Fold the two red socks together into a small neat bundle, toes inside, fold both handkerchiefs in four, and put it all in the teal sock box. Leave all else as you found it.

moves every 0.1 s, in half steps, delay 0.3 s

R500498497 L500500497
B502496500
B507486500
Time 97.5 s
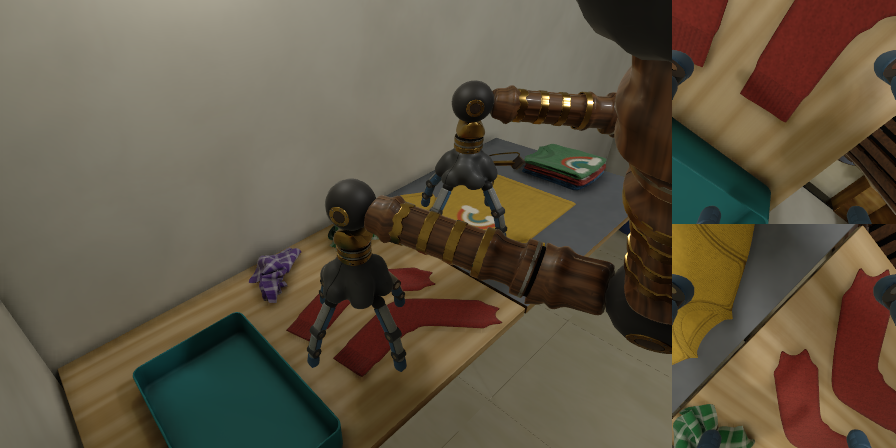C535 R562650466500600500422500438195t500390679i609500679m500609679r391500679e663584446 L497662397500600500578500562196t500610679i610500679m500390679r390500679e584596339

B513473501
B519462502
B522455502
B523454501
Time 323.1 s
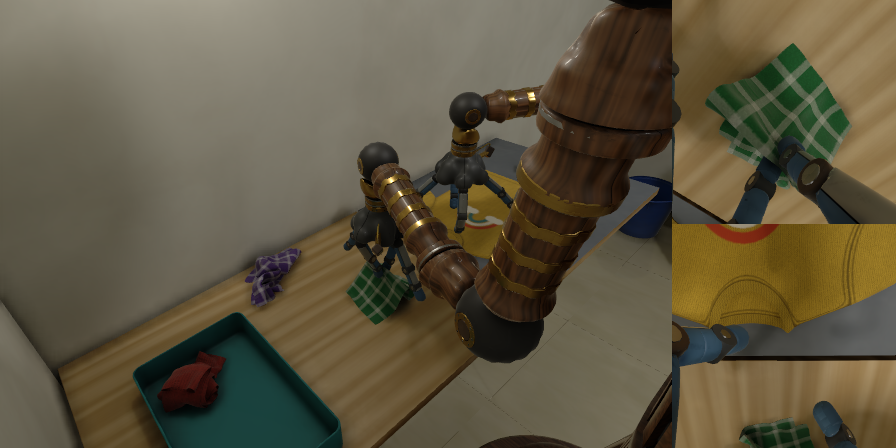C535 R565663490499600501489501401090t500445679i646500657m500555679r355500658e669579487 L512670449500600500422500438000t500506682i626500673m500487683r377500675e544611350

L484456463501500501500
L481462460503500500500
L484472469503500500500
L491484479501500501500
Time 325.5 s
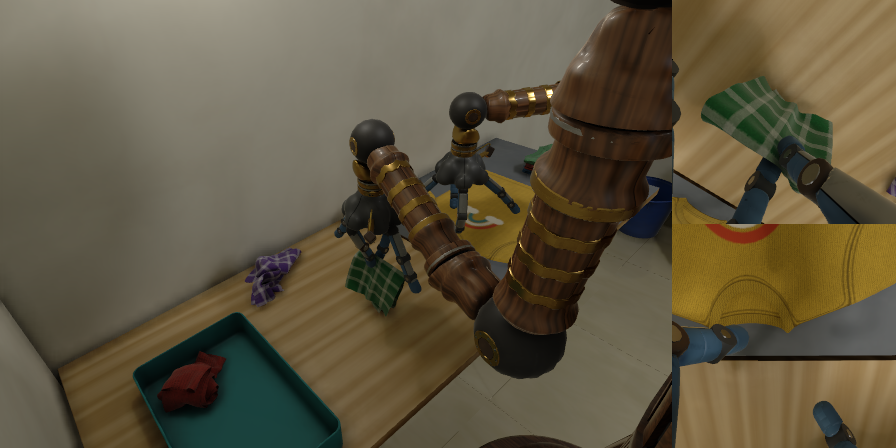C535 R565663489499600501489501401090t500445679i646500657m500555679r355500658e669579487 L508654439498600503422501438000t500506682i626500673m500487683r377500675e549612344

hold
hold
hold
L490496487
L478492474501502501500
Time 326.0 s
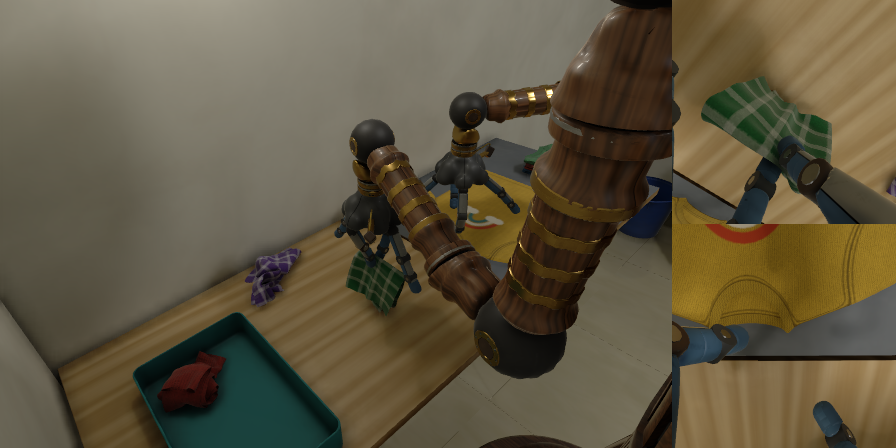C535 R565663489499600501489501401090t500445679i646500657m500555679r355500658e669579487 L508654439498600503422501438000t500506682i626500673m500487683r377500675e549612344

L459486454501506501500
L443482435501508504500
L432478424501508504500
L430478421501508504500
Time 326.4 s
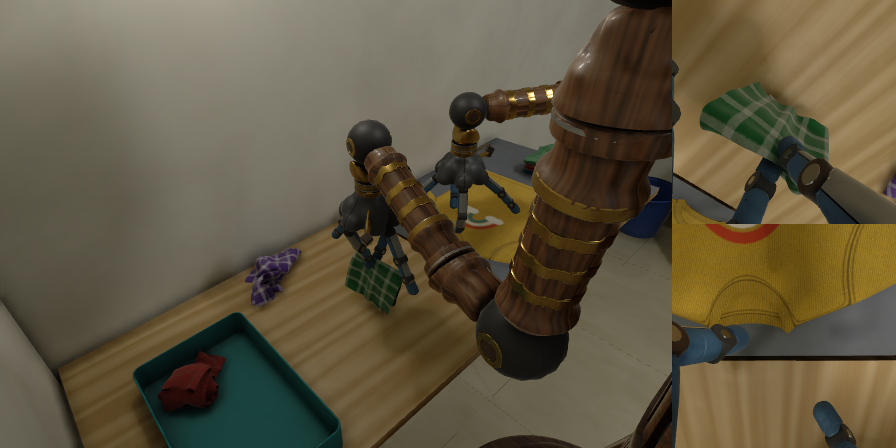C535 R565663490499600501489501401090t500445679i646500657m500555679r355500658e669579487 L505654437498600504421501438000t500506682i626500673m500487683r377500675e550612343

L427476421500508506500
L428478419500508506500
L428478419500508506500
L427478421500508506500
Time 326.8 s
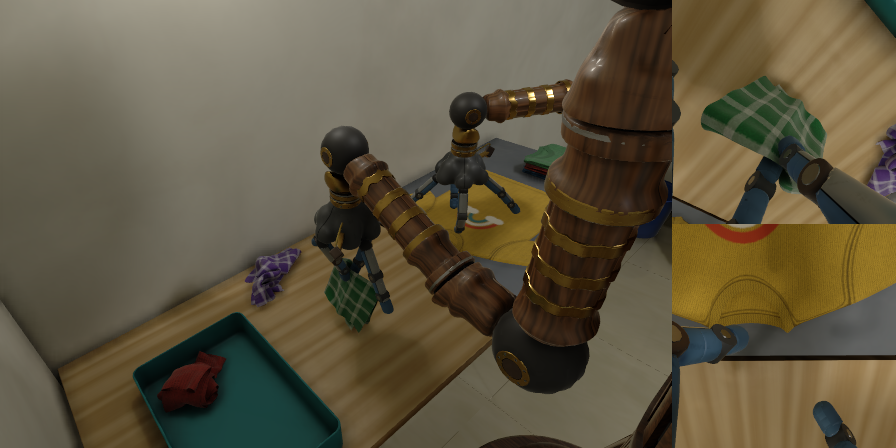C535 R565663489499600501489501401090t500445679i646500657m500555679r355500658e669579487 L492649422496600505417500444000t500506682i626500673m500487683r377500675e554613339

L422482422498506504500
L421488423497504503500
L418494423
L417500425
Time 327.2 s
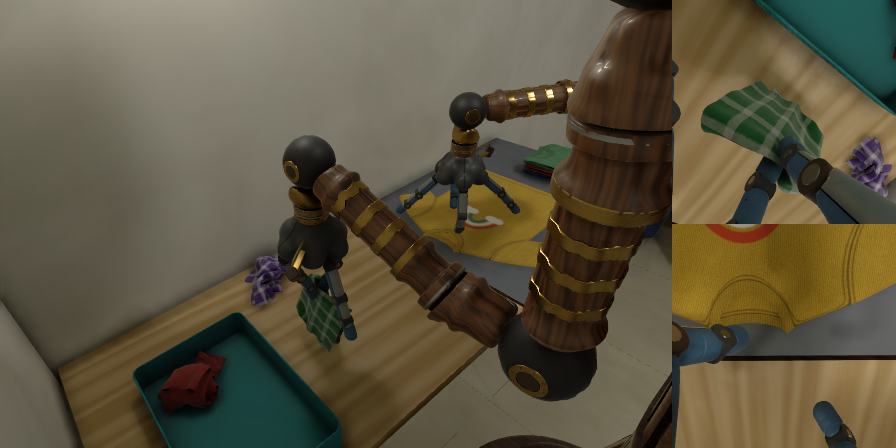C535 R565663489499600501489501401090t500445679i646500657m500555679r355500658e669579487 L476645405493600507414497449000t500506682i626500673m500487683r377500675e554613337

L414502427497500503500
L414504427496500501500
L414502427
L414502427496500501500
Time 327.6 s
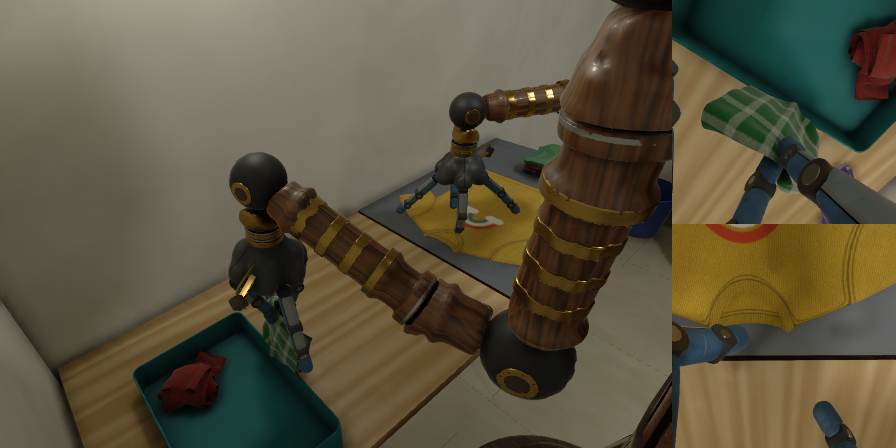C535 R565663489499600501489501401090t500445679i646500657m500555679r355500658e669579487 L458643389492600506413496451000t500506682i626500673m500487683r377500675e548613338

L417504428
L421510432496498501500e442490495
L430522442497498500500e446488493
L442534451497500497500
